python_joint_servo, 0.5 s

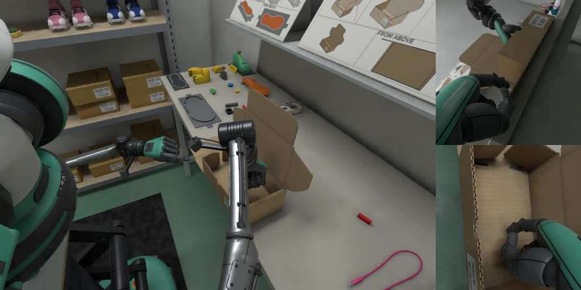R joints 74 26 -67 99 58 -93 9, 491 -48 881, -13 -42 -90, 59 69 -41, 0, tips 33 78 95, 29 110 122, 5 40 64, -10 38 59, -22 38 54. L joints -30 10 21 120 118 -47 -129, 392 241 815, 84 -21 -49, -24 67 -70, 0, tips 32 -77 94, 28 -110 121, 5 -40 64, -10 -37 59, -22 -38 54. Torso joints 220. Base. Camera 305 -367 1371, 27 72 -64, 92 -38 -4
right.servo_j([1.288, 0.462, -1.169, 1.725, 1.006, -1.625, 0.155])
right.gripper.move(0.000)
right.move_thumb(0.033, 0.078, 0.095)
right.move_index(0.029, 0.110, 0.122)
right.move_middle(0.005, 0.040, 0.064)
right.move_ring(-0.010, 0.038, 0.059)
right.move_little(-0.022, 0.038, 0.054)
left.servo_j([-0.530, 0.182, 0.362, 2.098, 2.054, -0.828, -2.253])
left.gripper.move(0.000)
left.move_thumb(0.032, -0.077, 0.094)
left.move_index(0.028, -0.110, 0.121)
left.move_middle(0.005, -0.040, 0.064)
left.move_ring(-0.010, -0.037, 0.059)
left.move_little(-0.022, -0.038, 0.054)
torso.move(0.220)
base.move(0.000, 0.000, 0.000)

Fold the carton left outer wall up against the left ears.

right.servo_j([1.279, 0.462, -1.176, 1.720, 1.000, -1.616, 0.153])
right.move_index(0.029, 0.111, 0.121)
right.move_little(-0.023, 0.037, 0.055)
left.servo_j([-0.480, 0.175, 0.291, 2.006, 2.127, -0.792, -2.397])
left.move_thumb(0.032, -0.078, 0.094)
left.move_little(-0.022, -0.037, 0.055)
